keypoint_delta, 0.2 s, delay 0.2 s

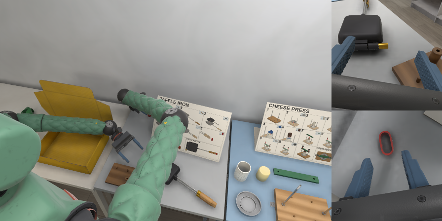R -146 1070 1038, 48 84 25, 44 1 -90, 44. L -175 1033 677, 71 27 -65, -70 20 -68, 90. Base. Camera 1136, 0 72 70, 100 1 0

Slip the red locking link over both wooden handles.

R513524508503500492497499505 L500500500
